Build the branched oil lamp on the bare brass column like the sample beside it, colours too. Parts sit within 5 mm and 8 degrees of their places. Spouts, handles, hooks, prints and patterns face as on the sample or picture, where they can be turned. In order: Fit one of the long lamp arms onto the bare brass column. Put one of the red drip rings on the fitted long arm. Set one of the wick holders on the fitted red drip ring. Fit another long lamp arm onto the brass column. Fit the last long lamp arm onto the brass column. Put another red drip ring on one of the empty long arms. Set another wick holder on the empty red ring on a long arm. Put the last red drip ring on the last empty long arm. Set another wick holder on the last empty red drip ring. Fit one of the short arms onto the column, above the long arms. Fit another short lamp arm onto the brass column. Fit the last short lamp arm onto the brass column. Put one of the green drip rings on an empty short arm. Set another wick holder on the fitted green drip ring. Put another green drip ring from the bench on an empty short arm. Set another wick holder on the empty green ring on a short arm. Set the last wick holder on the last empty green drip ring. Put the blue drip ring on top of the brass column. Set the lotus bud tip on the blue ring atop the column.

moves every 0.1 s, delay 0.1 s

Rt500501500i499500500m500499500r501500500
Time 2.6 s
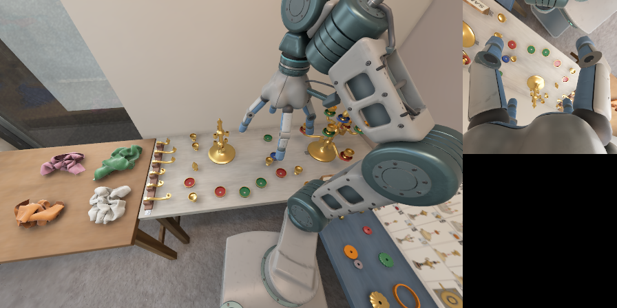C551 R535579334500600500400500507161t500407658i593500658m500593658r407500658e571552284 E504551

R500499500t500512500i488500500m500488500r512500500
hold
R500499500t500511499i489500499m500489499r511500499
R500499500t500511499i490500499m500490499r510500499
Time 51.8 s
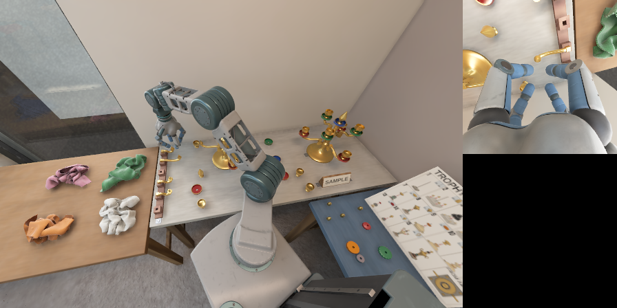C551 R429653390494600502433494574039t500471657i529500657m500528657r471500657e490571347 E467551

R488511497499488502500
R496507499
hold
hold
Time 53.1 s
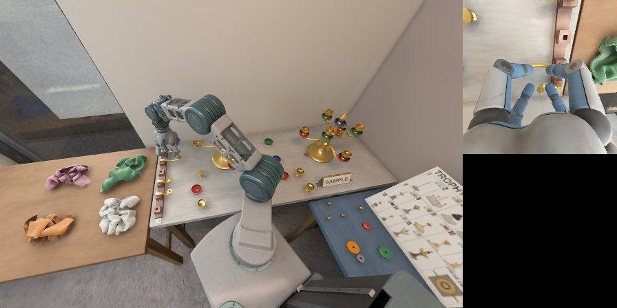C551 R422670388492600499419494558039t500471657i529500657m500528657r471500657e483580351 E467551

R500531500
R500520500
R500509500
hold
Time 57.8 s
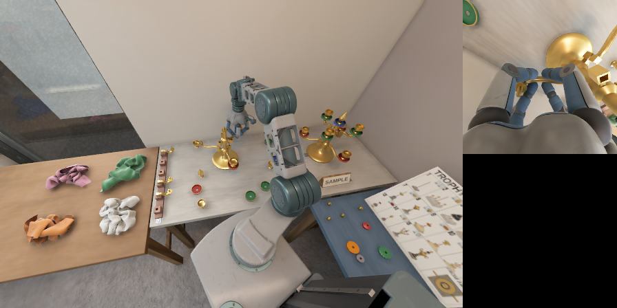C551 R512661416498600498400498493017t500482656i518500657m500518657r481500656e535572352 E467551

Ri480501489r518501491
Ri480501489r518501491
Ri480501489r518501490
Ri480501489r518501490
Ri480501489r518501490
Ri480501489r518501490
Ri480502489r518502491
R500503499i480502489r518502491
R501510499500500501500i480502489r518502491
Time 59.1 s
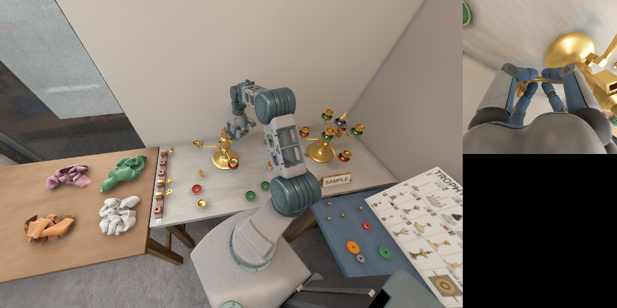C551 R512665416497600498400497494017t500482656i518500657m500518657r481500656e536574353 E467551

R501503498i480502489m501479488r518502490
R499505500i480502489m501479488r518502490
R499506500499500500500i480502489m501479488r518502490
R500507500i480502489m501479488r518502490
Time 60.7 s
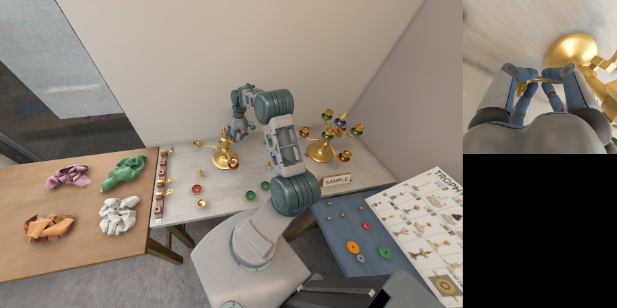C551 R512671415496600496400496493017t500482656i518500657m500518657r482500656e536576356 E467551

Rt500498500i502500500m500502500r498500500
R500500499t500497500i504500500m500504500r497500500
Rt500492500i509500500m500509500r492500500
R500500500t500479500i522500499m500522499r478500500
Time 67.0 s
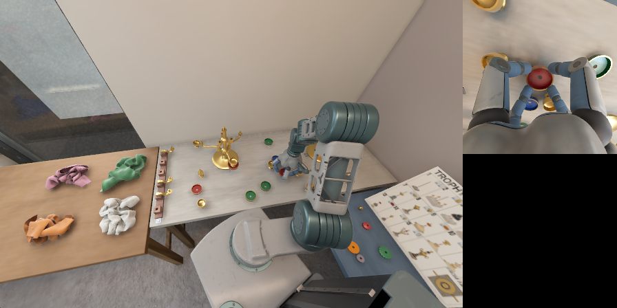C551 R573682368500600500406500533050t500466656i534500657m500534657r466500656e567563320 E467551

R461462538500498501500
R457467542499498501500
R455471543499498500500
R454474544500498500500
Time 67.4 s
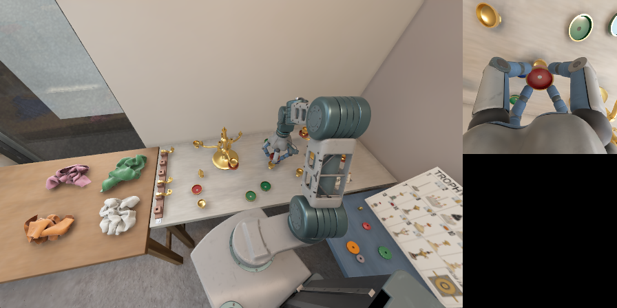C551 R558666383500600500405500531050t500466656i534500657m500534657r466500656e560560323 E467551

R453475544500498500500
R454476544500498501500e477511533
R453478545500497501500e475513535
R455480544e474515536
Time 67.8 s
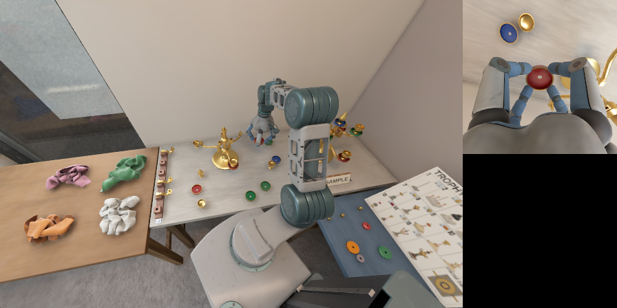C551 R539655402500600499404500528050t500466656i534500657m500534657r466500656e550563336 E467551

R457483541500498500500
R466492533
R476499523
R487503512
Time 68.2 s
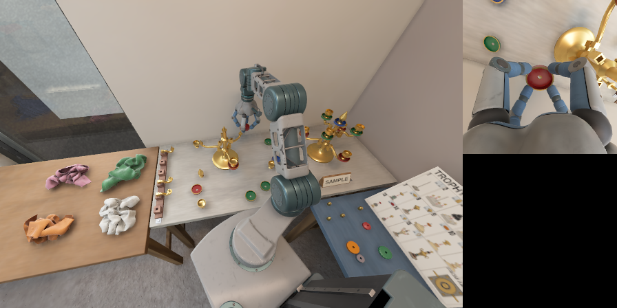C551 R521648419499600498403500525050t500466656i534500657m500534657r466500656e539569351 E467551

R495504505
hold
hold
hold
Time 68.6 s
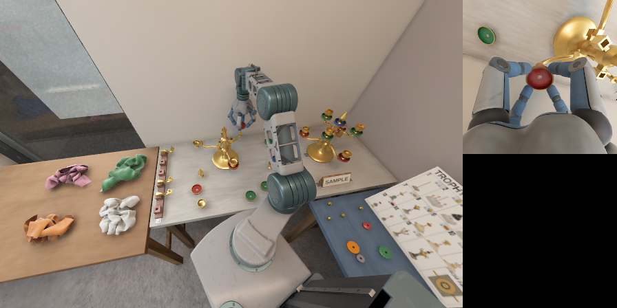C551 R517649422499600499403500526050t500466656i534500657m500534657r466500656e536571354 E467551

hold
hold
R500509500
R500518500499500500500
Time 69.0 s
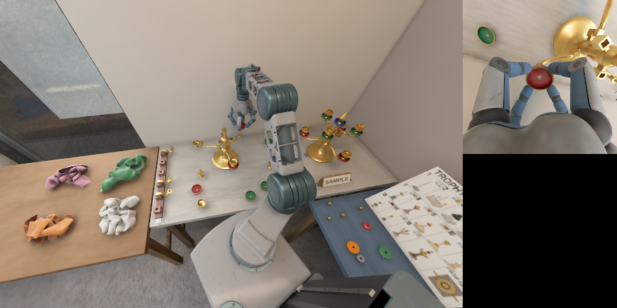C551 R517649422499600499403499526050t500466656i534500657m500534657r466500656e537571354 E467551

R500520500
R500517500
R500514499
R500511500
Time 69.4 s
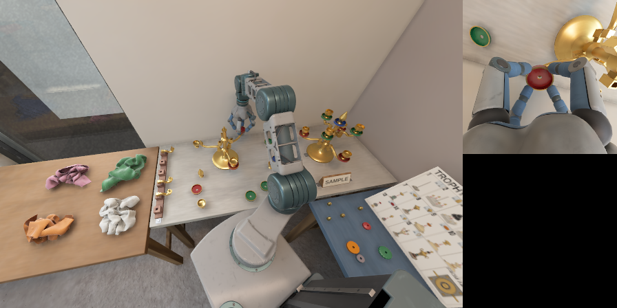C551 R517658422499600498403500526050t500466656i534500657m500534657r466500656e536573356 E467551

R500510499
R500509499
R500505500
R500502500
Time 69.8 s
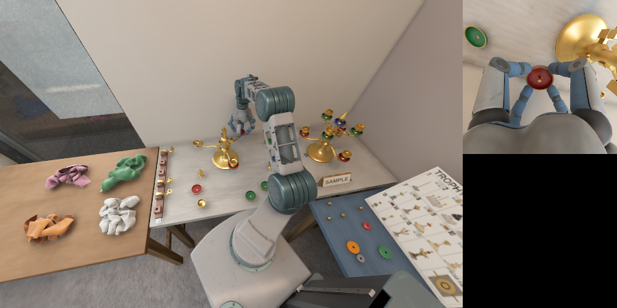C551 R517662422499600498403500526050t500466656i534500657m500534657r466500656e536574357 E467551

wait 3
Rm500484494r516500495
Rt500504499i492500498m500492498r508500498
Rt500499500i501500500m500501500r499500500
Rt500498500i502500500m500502500r498500500
Rt500496500i504500500m500504500r496500500
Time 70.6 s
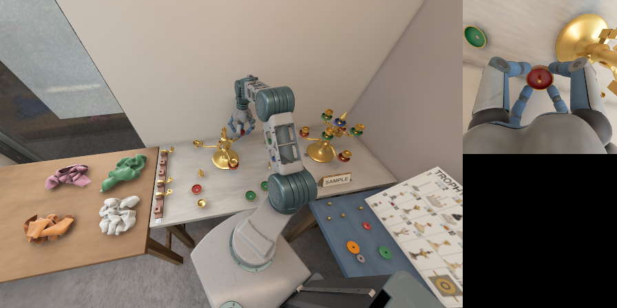C551 R518662422499600498403500526053t500464657i536500657m500536657r464500657e536574357 E467551

Rt500492500i508500500m500508500r493500500
Rr493500500
hold
Rt500499500
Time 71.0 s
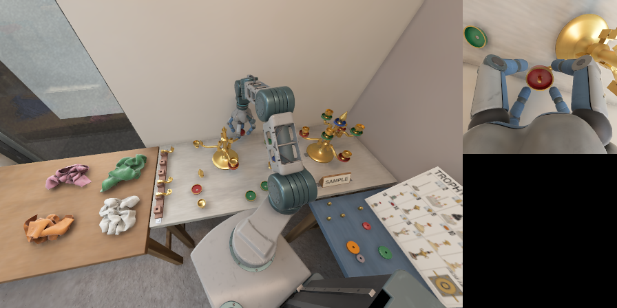C551 R518662422499600498403500526068t500456657i543500657m500543657r457500657e536574357 E467551

R500494500t500500501i501500500
R500485500
R497471500m500501500
R492458499500502500500e498492494
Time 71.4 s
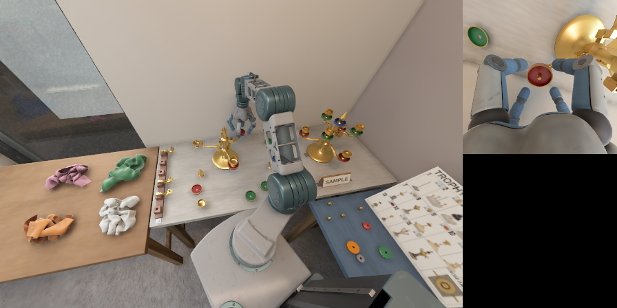C551 R517658422499600498403500526069t500456658i544500657m500544657r456500657e536573356 E467551

R480456499500504500500
R466465497500504500500
R450481497501505500500
R439496496502506501500
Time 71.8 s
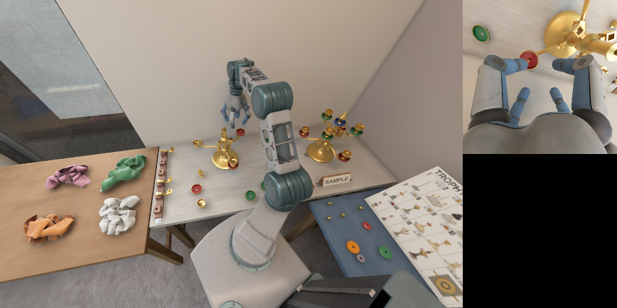C551 R507641421499600499405499531070t500456658i544500657m500545657r456500657e533570354 E467551

R435509495504507501500t500499500
R434518495505507502500
R435523495507507502500e468509497
R437526495510506502500
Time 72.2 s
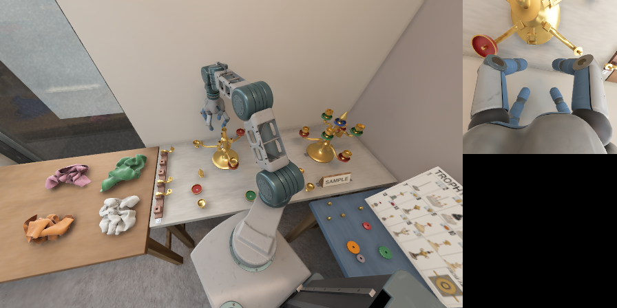C551 R479646420497600505409495540071t500455658i544500657m500545657r456500657e519570355 E467551

R441530495511506502500
R445534495511505503500
R459534496510504502500
R476529497507503501500
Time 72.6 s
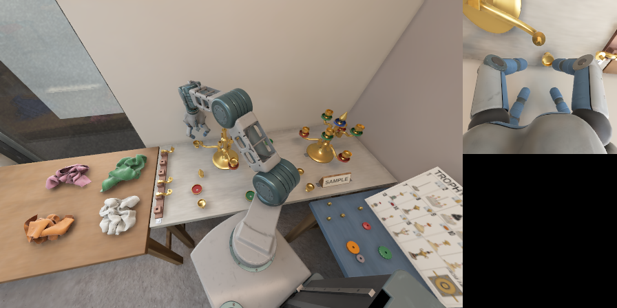C551 R455660418496598520412487546071t500455658i544500657m500545657r456500657e504575353 E467551

R489521499504501501500
R497513501502500501500
R500505500
hold
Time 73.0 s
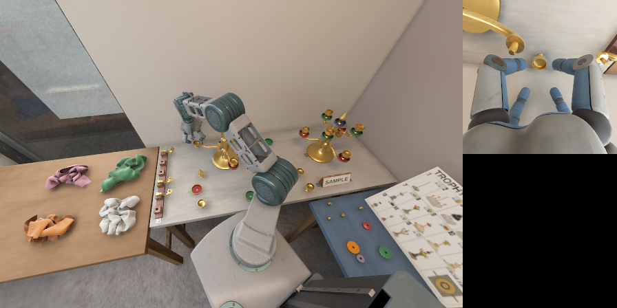C551 R450667418495597525413484547071t500455658i544500657m500545657r456500657e499579352 E467551

hold
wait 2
R500509506t500505500i496500500m500494500r506500500
R499519511m500490500r509500500
R498531509t500505500i496500500m500496500r504500500e495521509
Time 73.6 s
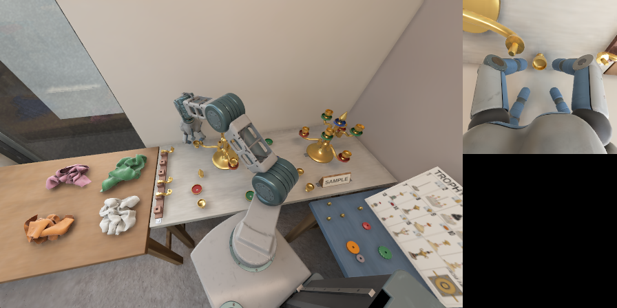C551 R450669419495597525413483547068t500456658i543500657m500543657r457500657e498580353 E467551

R499537504t500505500i496500500m500496500r504500500e494520508
R500532501t500505500i496500500m500497500r503500500e495516506
R500522500i496500500
R500510499
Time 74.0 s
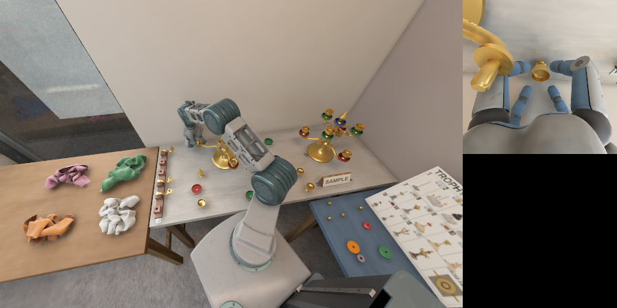C551 R450682421496597525413484547054t500463658i538500657m500537657r464500657e496587357 E467551

R500503499t500506498i492500498m500492498r508500498
Rt500502500i498500500m500498500r502500500
Rt500499501i500500501m500501501r499500501
Rt500497501
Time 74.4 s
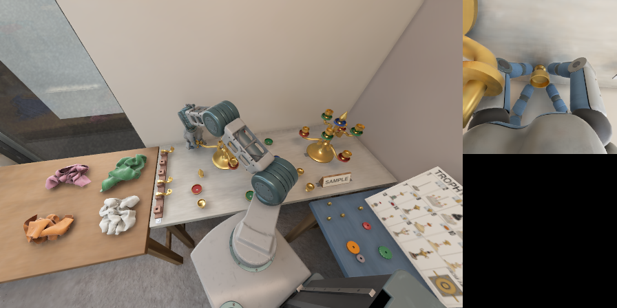C551 R450685421495597525413483547044t500468657i532500656m500531656r469500656e495589357 E467551

hold
Rt500506500i495500500m500495500r504500500
Rt500506500r505500500
Rt500506500i494500500m500495500r505500500
Rt500506500i495500500m500495500r505500500
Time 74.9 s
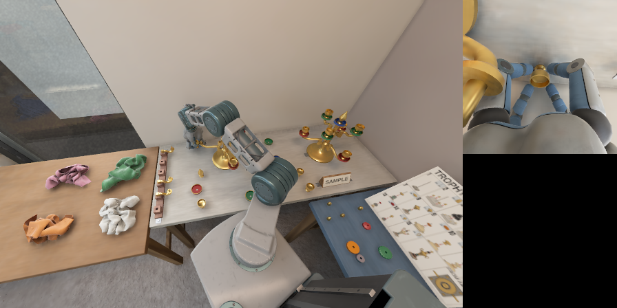C551 R450685421495597525413483547042t500470658i531500658m500530657r469500657e495588357 E467551

Rt500506500i495500500m500495500r505500500
Rt500502499i498500499m500498499r502500499
Rt500506497i491500496m500491496r508500496
Rt500510495i484500493m500484493r515500493
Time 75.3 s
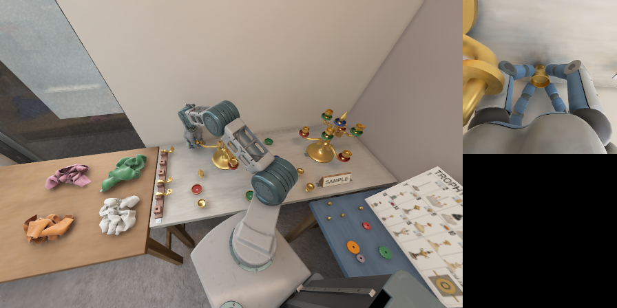C551 R450685421495597525413483547037t500473659i528500658m500529658r472500658e495588357 E467551

R500499500t500513494i481500491m500481491r518500492
R501492500i482500492
R502482500m500482492
R510468500500499500500
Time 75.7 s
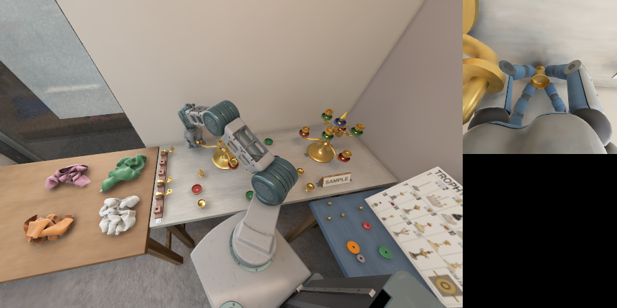C551 R450684421495597525413483547034t500474657i526500657m500527657r474500657e496588357 E467551

R519457501499497500500
R532452501498496500500
R541453501498495500500
R547455501498495500500
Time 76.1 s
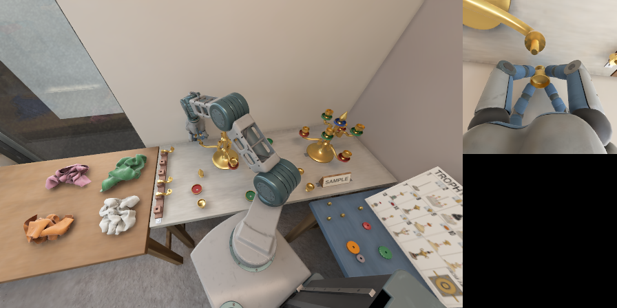C551 R457667421494597524412484544034t500474657i526500657m500527657r474500657e504578354 E467551

R550458501498494500500e540482489
R552461501498494500500
R554462501498494500500
R555464501498494500500
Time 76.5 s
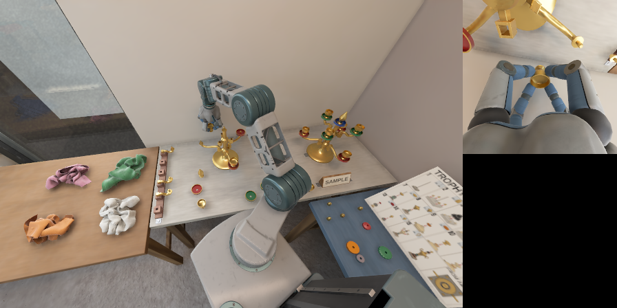C551 R478649422492597522408484537034t500474657i526500657m500527657r474500657e521569348 E467551

R556468501499495499500
R557476501499495499500
R555485501499495500500
R546503502499496500500
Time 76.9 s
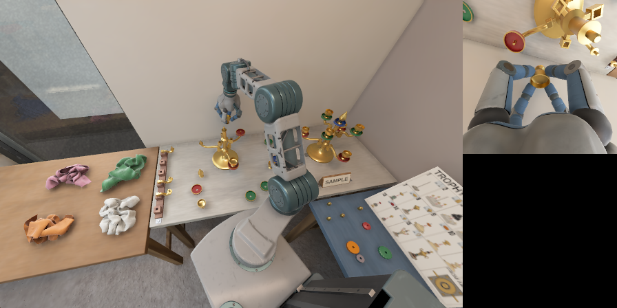C551 R502636422491598520406485529034t500474657i526500657m500527657r474500657e535563343 E467551

R534518501500497500500
R519526501
R508524500500499500500
R502516500
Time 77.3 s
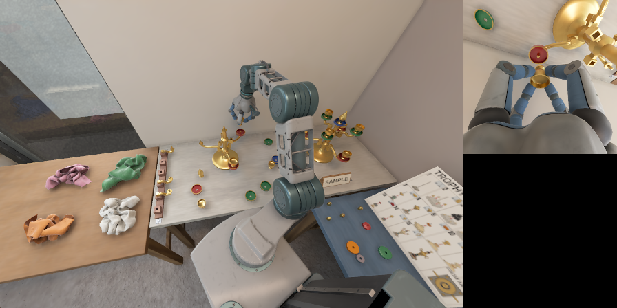C551 R517641422489598519404485525034t500474657i526500657m500527657r474500657e543563342 E467551

R500508500
R500503500
hold
hold
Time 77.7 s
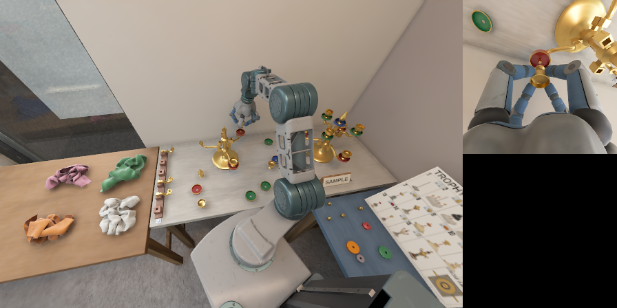C551 R518646422489598518404485525034t500474657i526500657m500527657r474500657e543564343 E467551

hold
hold
R500506500499499501500
R501512500498499501500e502507506
R501515500498500501500e502509506
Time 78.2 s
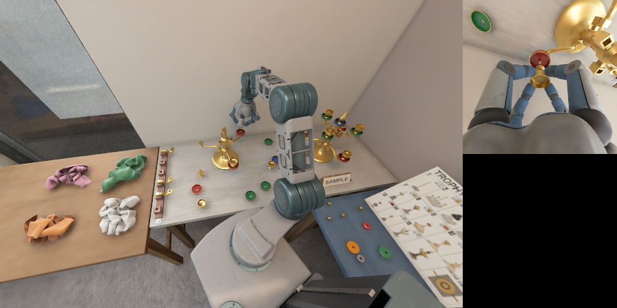C551 R518647422489598518404485524034t500474657i526500657m500527657r474500657e544565343 E467551

R501514499
R500512499
R500510500
R500508500
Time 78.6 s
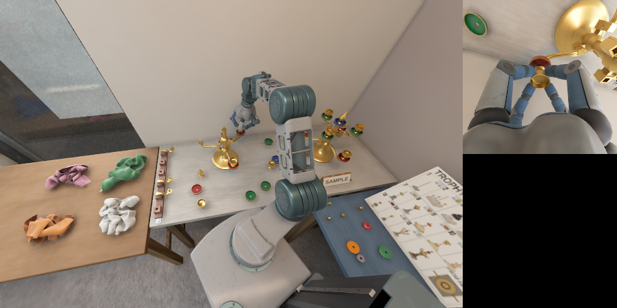C551 R518653422488598516404484524034t500474657i526500657m500527657r474500657e544567345 E467551

R500507500
R500504500
R500502500
hold
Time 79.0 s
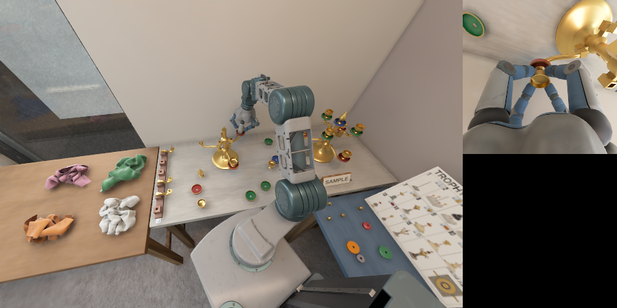C551 R518656422488598516404484524034t500474657i526500657m500527657r474500657e544568346 E467551

hold
Rt500509496i487500494m500486494r512500495
Rt500503499i496500499m500495499r504500499
Rt500499500i501500500m500501500r499500500
Rt500497500i503500500m500503500r497500500
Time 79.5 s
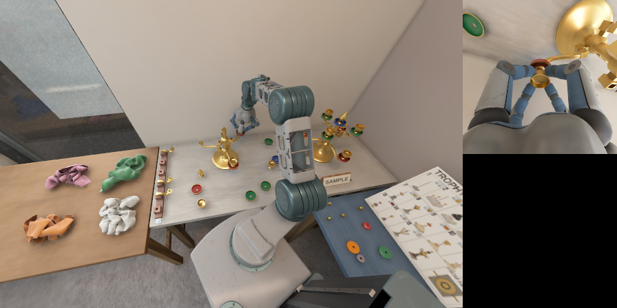C551 R518656422488598516404484524035t500474657i527500657m500527657r473500657e544568346 E467551

Rt500495500i505500500m500505500r495500500
Rt500482500i517500500m500517500r482500500
Rt500484500i515500500m500515500r485500500
Rt500490500m500510500r490500500
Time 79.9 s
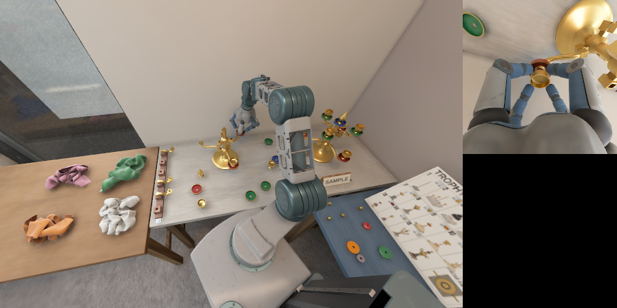C551 R518656422488598516404484524051t500465658i534500658m500535658r466500657e544568346 E467551

hold
hold
R500499500
R500492500
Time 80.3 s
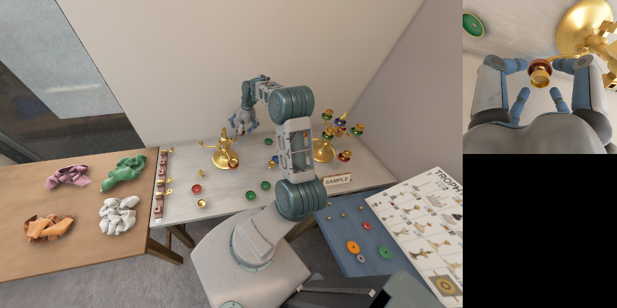C551 R518656422488598516404484524070t500455658i544500657m500544658r456500657e544568346 E467551

R500483498
R500474490499501499500
R501468479497502498500
R502467463496503498500
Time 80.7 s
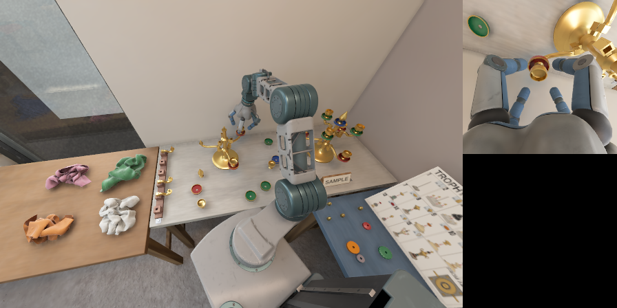C551 R518647419489598515404485526070t500455658i545500657m500544658r456500657e544565343 E467551

R502470450496504497500
R499475443495505497500
R492482442495505497500
R481494444495505497500
